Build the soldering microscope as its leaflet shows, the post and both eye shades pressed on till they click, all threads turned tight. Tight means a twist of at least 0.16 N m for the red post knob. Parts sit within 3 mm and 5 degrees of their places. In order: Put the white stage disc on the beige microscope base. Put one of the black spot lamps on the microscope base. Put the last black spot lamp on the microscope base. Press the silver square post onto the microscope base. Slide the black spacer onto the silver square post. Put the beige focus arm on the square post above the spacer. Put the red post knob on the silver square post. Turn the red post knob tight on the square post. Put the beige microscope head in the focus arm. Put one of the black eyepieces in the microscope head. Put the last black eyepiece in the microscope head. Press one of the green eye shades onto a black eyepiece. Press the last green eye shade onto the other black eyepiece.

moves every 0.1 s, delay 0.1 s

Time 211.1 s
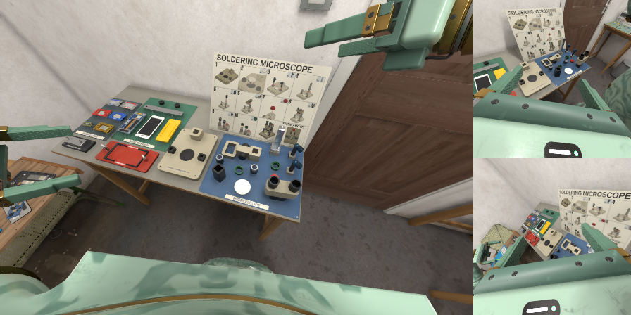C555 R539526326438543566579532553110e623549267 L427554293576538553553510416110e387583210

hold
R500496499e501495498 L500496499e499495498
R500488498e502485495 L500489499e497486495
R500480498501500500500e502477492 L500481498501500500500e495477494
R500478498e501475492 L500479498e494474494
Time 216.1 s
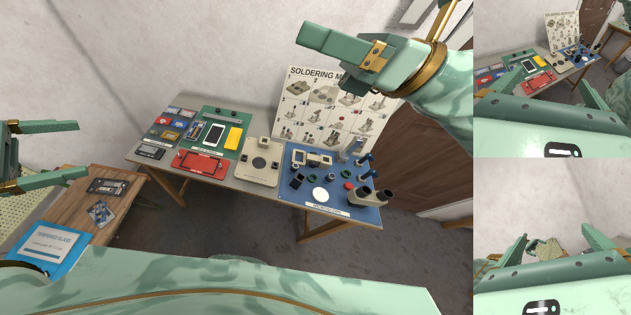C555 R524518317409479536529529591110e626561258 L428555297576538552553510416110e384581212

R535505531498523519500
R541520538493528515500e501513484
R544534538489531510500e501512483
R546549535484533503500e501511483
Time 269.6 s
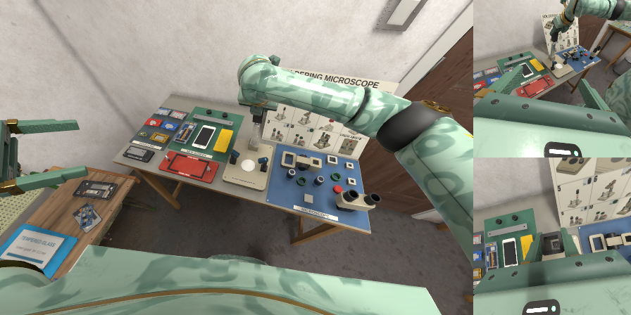C555 R522586361518578559596499472033e578547298 L428555297576538552553510416110e384580212

hold
hold
R500500500
R500502500
R500504499
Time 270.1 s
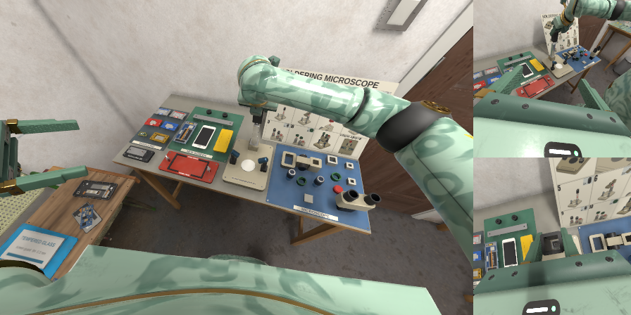C555 R522587361518578559596499472033e578547298 L428555297576538552553510416110e384580212

R500505499
R500505499
R500505499
R500504500
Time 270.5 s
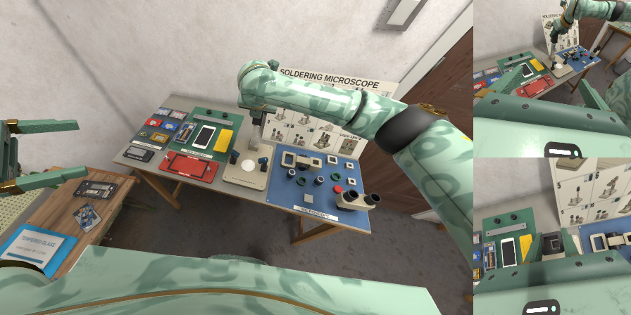C555 R522589361518578559596499472033e578548298 L428555297576538552553510416110e384580212

R500504500
R500505499
R500505499
R500504500
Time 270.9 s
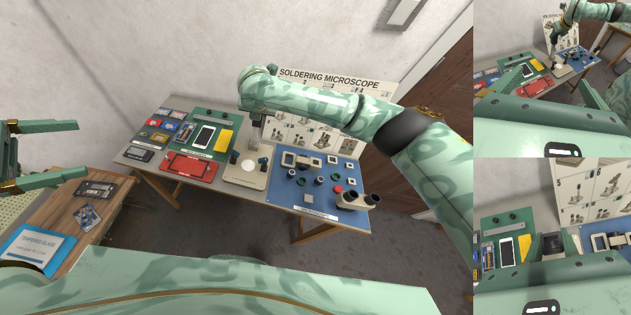C555 R522591361518578559596499472033e578549298 L428555297576538552553510416110e384580212

R500504500
R500503499
R500501499
hold
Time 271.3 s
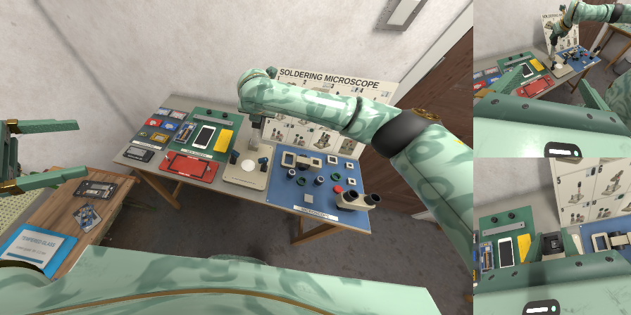C555 R522593361518578559596499472033e578550297 L428555297576538552553510416110e384580212

hold
R500507500
R501516500
R501521500501501500500
R501522500
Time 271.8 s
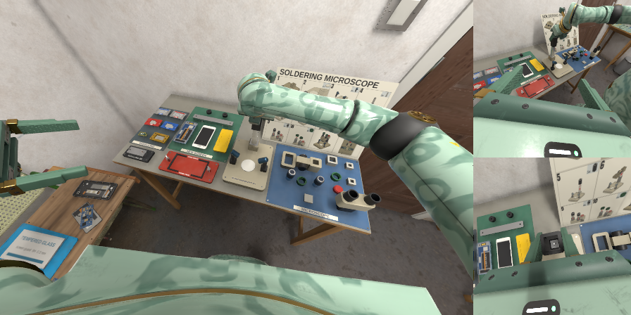C555 R522596361518579559596499472033e578552297 L428555297576538552553510416110e384580212

R501523499
R501523500
R501524500
R501522500
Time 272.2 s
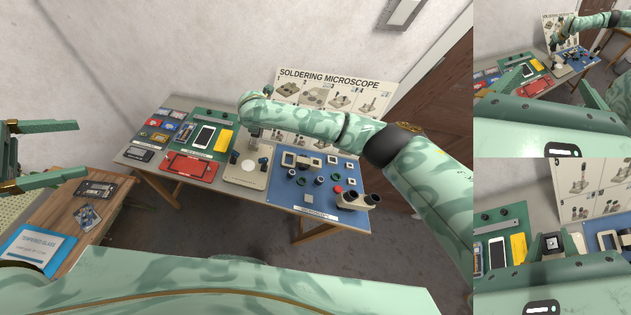C555 R522606361518578560596499472033e577557296 L428555297576538552553510416110e384580212

R501519500
R501515500
R501512500
R501508500
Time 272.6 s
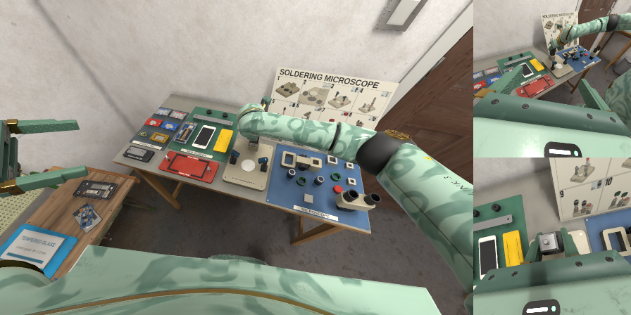C555 R522615361518578560596499472033e576561294 L428555297576538552553510416110e384580212

R501503500
hold
hold
R501500500500500500511
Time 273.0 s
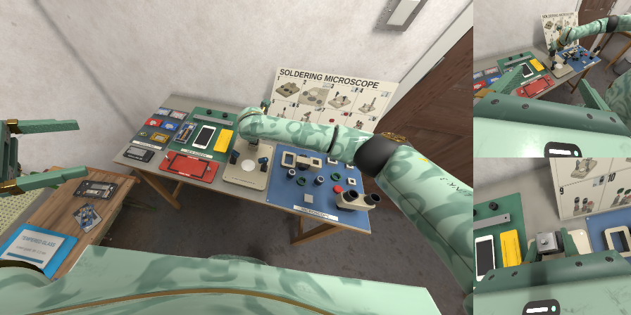C555 R522617361518578560596499472033e575562294 L428555297576538552553510416110e384580212

hold
R501499500
hold
hold
hold
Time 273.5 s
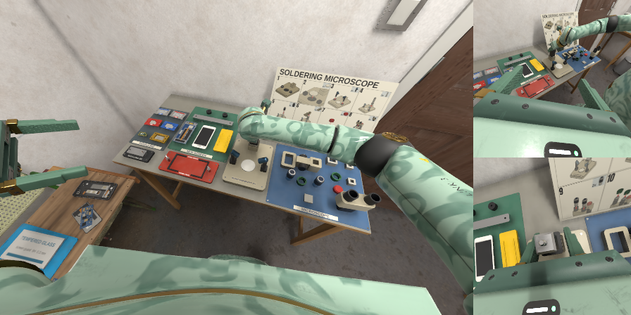C555 R522617361518578560596499472044e575562294 L428555297576538552553510416110e384581212

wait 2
R498489494
R497478489
R496468486
R497462486500501500500
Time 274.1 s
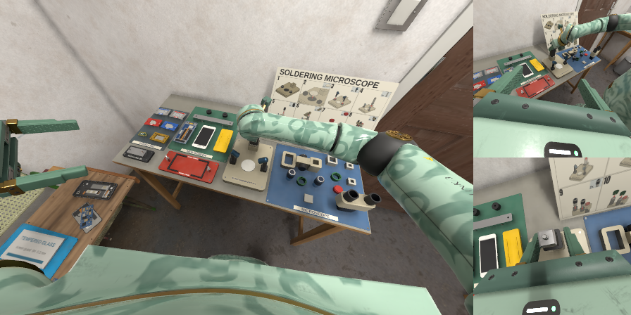C555 R522612359518578560596499472044e577561294 L428555297576538552553510416110e384580212

R505457489500506500500
R515458492500512499500
R528469491501521498500
R539483488501529497506
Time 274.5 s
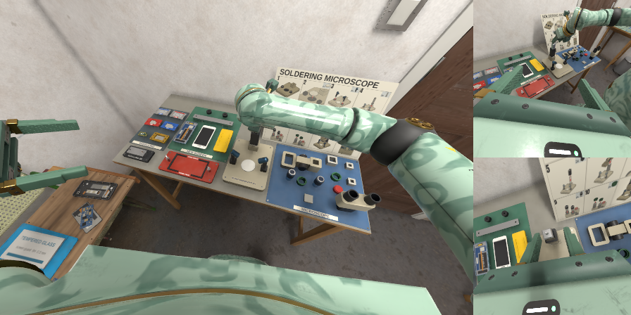C555 R524595354523578559593500464044e579553296 L428555297576538552553510416110e384580212

R543493486501532496500
R544497485501534496505
R544499485501534497500e503461504
R543499484501534497500
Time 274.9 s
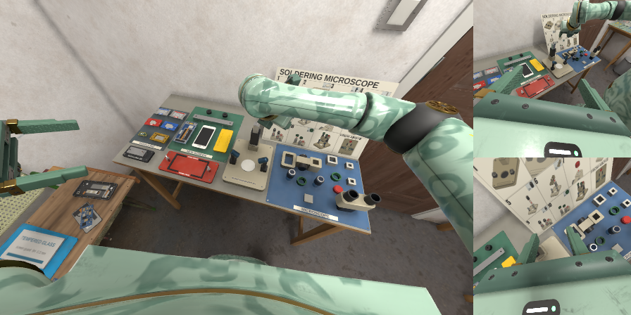C555 R541590348550575544568497427054e581545298 L428555297576538552553510416110e384580212

R543498483501535496500
R542499483501534497504
R541501484502534497500
R540505483501534497500
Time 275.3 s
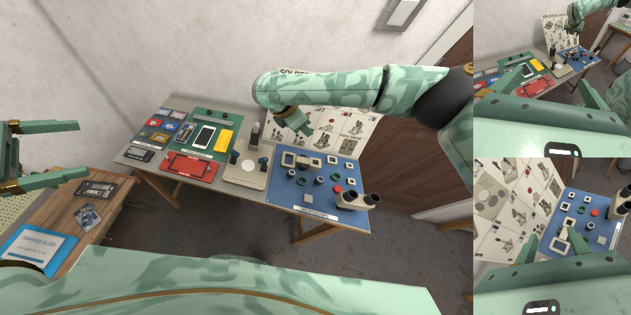C555 R560590341568571515524498403058e583531298 L428555297576538552553510416110e384581212

R536517484501531497500
R531530487501527498504
R520542492501517498500
R510548496500508499500e498540500
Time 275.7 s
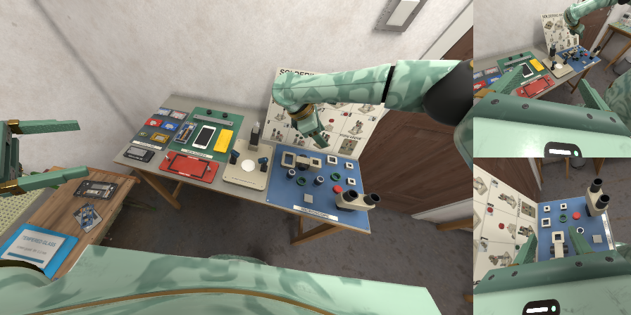C555 R576598335571568484479500402062e584530298 L428555297576538552553510416110e384581212

R503549498
R501545499
R500531500
R499519500
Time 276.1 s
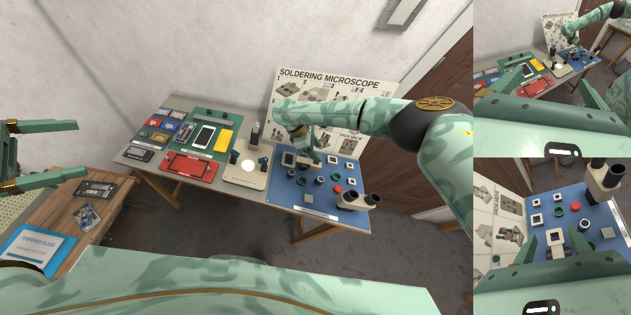C555 R578618333571567478471500404062e582546297 L428555297576538552553510416110e384580212

R499510500
R500505500
R500502500
R500501500
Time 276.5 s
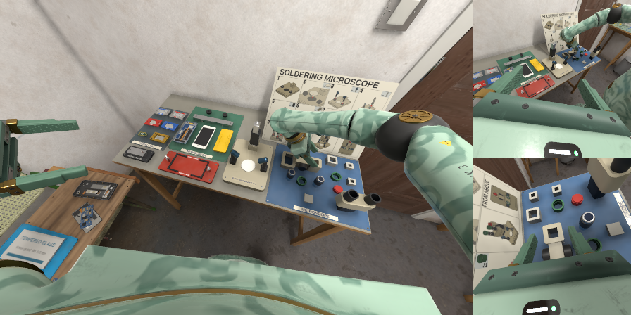C555 R578624334571568479472500404062e580551297 L428555297576538552553510416110e384580212

hold
hold
R504507498
R510514497
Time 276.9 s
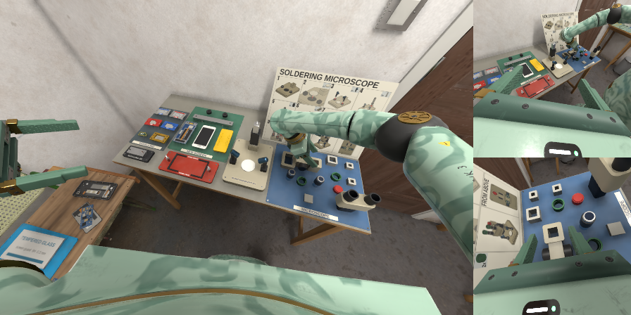C555 R579624334571568480472500404062e580551297 L428555297576538552553510416110e384580212

R513518496
R513517496
R510514496
R507510498
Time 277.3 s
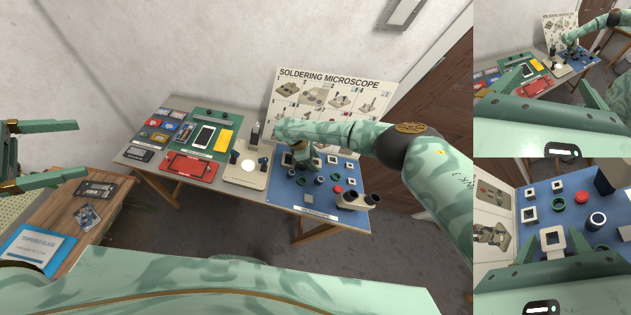C555 R584632332571568479472500404062e582556295 L428555297576538552553510416110e384580212

R504506499
hold
hold
R500499500500500500460
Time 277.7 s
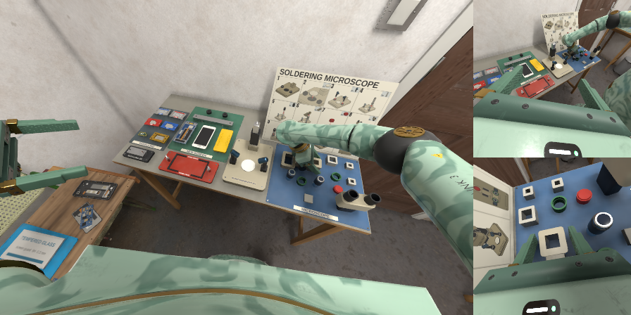C555 R585634332571568479472500404062e583558294 L428555297576538552553510416110e384580212

R500499500500500499460
R500499500500500500460
R500499499500500500490
R500499500501500500490
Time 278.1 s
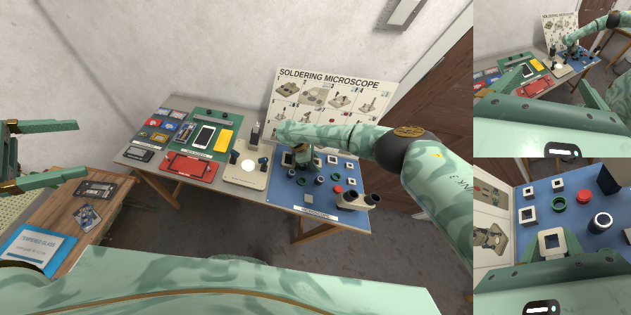C555 R585634332571568479472500404044e583558294 L428555297576538552553510416110e384580212

R500499500501500500490
R500499500500500500500
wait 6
R499499500
hold
hold
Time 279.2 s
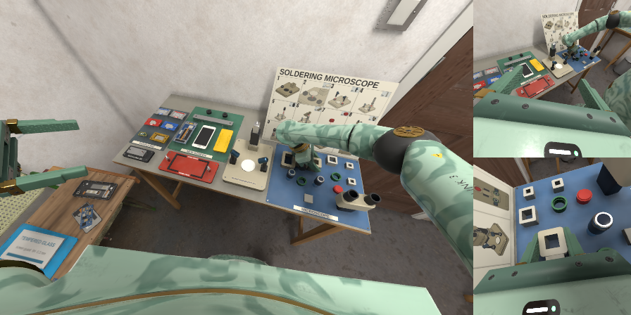C555 R585634332571567480472500404044e583558294 L428555297576538552553510416110e384580212

hold
R498488500500499500500
R495475500500497500500
R486466502500490500500
R476461503500481500500
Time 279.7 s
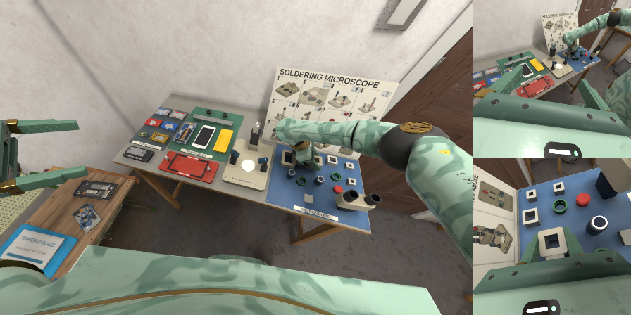C555 R584629332571567481475500403044e585554294 L428555297576538552553510416110e384580212

R469457504500476500500
R466456504500474500500
R463457506500472500500
R461459508500470500500
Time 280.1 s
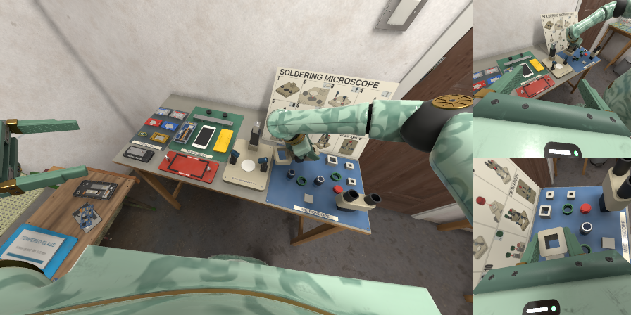C555 R572612334574567506508500400044e586541296 L428555297576538552553510416110e384580212

R459462513500469500500
R456466518500468500500
R453471523500467500500e495508501
R452477527500467500500e495518500
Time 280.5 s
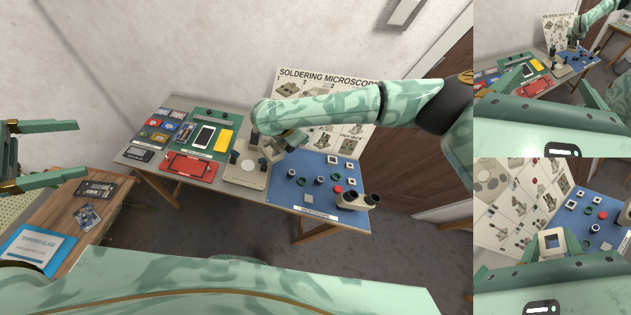C555 R554596340563568538552500415044e584534298 L428555297576538552553510416110e384580212

R452482532500467501500e494521500
R452487534500467501500e493517500
R456491531501470501500e493511501
R463494525501475501500e494506501
